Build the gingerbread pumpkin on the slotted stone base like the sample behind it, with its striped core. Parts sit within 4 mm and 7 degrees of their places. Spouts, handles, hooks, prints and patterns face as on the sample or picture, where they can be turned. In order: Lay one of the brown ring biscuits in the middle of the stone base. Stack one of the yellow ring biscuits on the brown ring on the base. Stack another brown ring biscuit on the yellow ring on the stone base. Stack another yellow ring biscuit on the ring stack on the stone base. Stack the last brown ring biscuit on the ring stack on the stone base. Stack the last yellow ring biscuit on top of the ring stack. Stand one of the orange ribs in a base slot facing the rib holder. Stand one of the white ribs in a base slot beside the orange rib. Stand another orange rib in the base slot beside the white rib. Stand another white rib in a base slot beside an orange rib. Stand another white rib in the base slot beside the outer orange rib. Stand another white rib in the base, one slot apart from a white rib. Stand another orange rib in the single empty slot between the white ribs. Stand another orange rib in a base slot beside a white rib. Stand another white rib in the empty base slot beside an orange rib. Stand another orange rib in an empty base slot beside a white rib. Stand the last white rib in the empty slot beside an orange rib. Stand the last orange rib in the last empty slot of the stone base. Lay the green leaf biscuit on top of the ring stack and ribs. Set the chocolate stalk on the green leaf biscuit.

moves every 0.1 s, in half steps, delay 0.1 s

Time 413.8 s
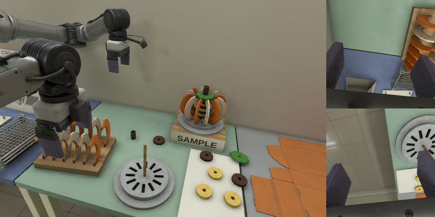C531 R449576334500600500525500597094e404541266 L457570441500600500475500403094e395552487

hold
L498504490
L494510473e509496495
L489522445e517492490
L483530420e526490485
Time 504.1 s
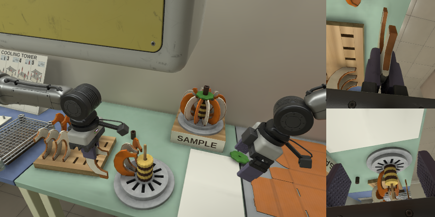C531 R558599343467594509474500403094e623497312 L452608352500600500488500401006e372557366

L592512495502414500500e586548433
L566520500502438500500e563530455
L536526503500468500500
L511520501500488498500
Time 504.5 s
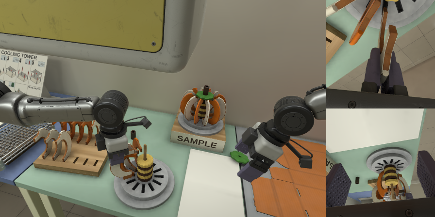C531 R558599343467594509474500403094e623497312 L471612351499600500547500412006e390567352

L502508501
hold
hold
L500506500
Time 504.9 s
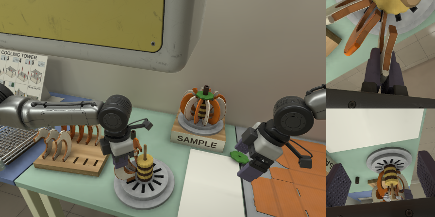C531 R558599343467594509474500403094e623497312 L472614351500600500549500413006e390567352

L500514500500500502500
L500518500
L500518500
L500518500
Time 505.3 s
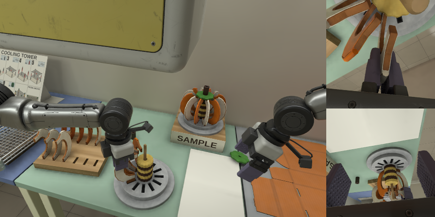C531 R558599343467594509474500403094e623497312 L472617351499600500549500413006e390567352

L498518500
hold
L500504500
hold
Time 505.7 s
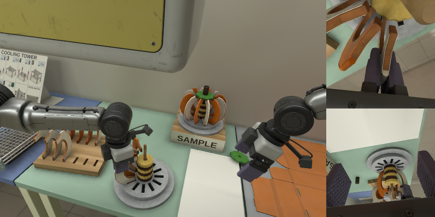C531 R558599343467594509474500403094e623497312 L472619351500600500549500413006e390567351

hold
L500500500500500500510
L500500500500500500508
hold
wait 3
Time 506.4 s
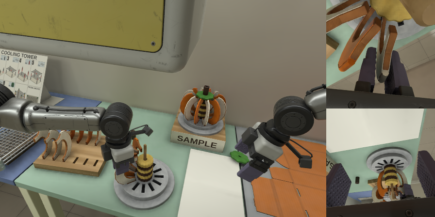C531 R558599343467594509474500403094e623497312 L472620351500600500549500413016e390567351

hold
hold
hold
hold
hold
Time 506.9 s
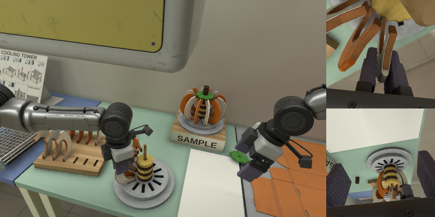C531 R558599343467594509474500403094e623497312 L472620351500600500549500413014e390567351

hold
hold
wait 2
L500476500
L500450500
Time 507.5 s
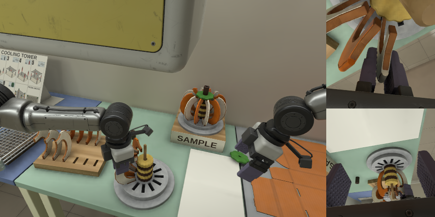C531 R558599343467594509474500403094e623497312 L472620351500600500549500413014e390567351

L500414502
L496394507500498500500
L480400534500484500500
L460430564500470500506
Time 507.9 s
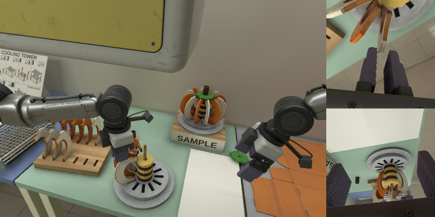C531 R558599343467594509474500403094e623497312 L471601352500600500551500414014e390567352

L443472593500456502500e452480522
L434504607500450500500
L430520617500446500500
L430522617500444500500
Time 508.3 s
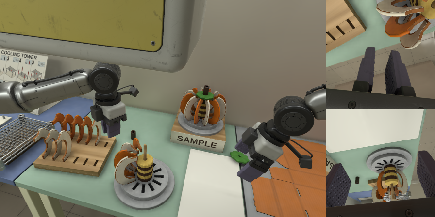C531 R558599343467594509474500403094e623497312 L461596368500600500571500430020e382564355

L432520616500444500500
L432520614500446500500
L431520612500448502500
L437522603502452501500
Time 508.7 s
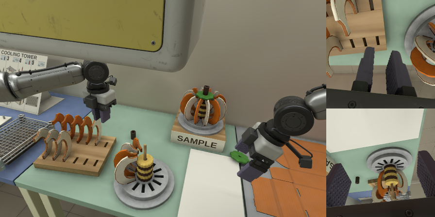C531 R558599343467594509474500403094e623497312 L447600392500600499593500462020e373559358

L457526573502466500500
L477530539500480500500
L493522512
L500510502
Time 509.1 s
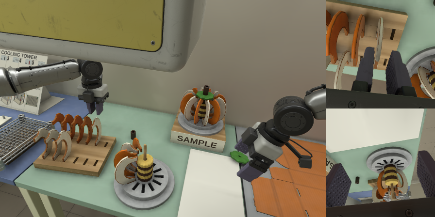C531 R558599343467594509474500403094e623497312 L437606408500600499599500488020e371558360

hold
hold
L502514500
L502532500502500500500
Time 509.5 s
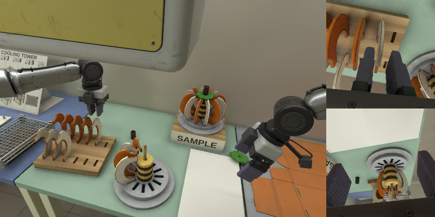C531 R558599343467594509474500403094e623497312 L438607408500600499599500488020e371558360

L500548498
L500552498
L500548500
L500538502
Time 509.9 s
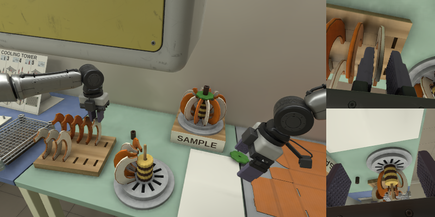C531 R558599343467594509474500403094e623497312 L438615407500600500599500488020e373559358

L500520500
L500506500
L500500500
L500500500500502500480
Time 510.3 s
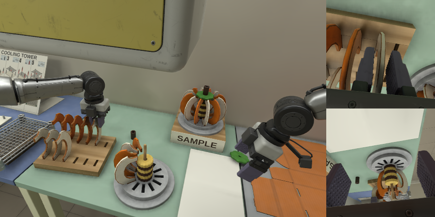C531 R558599343467594509474500403094e623497312 L438620407500600500599500488020e374560358

hold
hold
hold
hold
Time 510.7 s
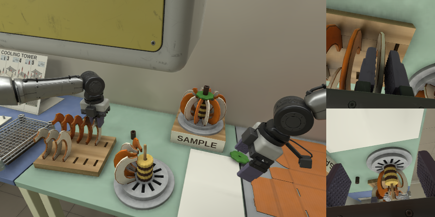C531 R558599343467594509474500403094e623497312 L438620407500600500599500487011e374560358

hold
hold
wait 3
L500478500
L500454500
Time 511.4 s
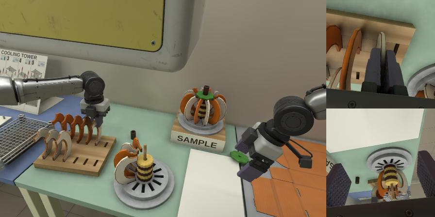C531 R558599343467594509474500403094e623497312 L438620407500600500599500487006e374560358

L504420501
L516402500500498500500
L555418498
L597454492500496500500
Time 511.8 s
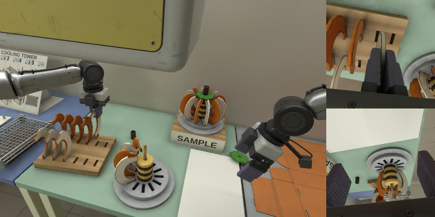C531 R558599343467594509474500403094e623497312 L440603408500600501599500488006e375559361

L626488485500496500500e603540525
L631508481500496500500
L624518477500496500500
R500500500 L624520467500494498500
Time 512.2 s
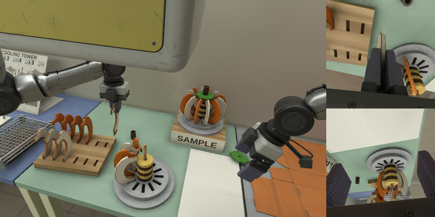C531 R558599343467594509474500403094e623497312 L461601405500600501600500490006e391565364

L615524450500494498500
L603526435500492500500
L571530414500492500500
L540532403500492500500
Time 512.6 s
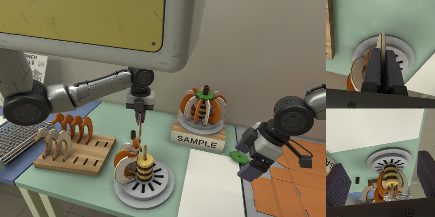C531 R558599343467594509474500403094e623497312 L485606396500600500600500495006e411570361

L508536426500494500500e495506454
L498534461
L496522491
hold
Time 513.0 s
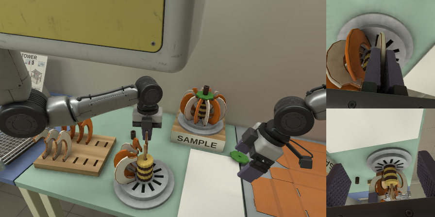C531 R558599343467594509474500403094e623497312 L489613381500600501600500499006e413571351

L500502498
hold
hold
L500506500
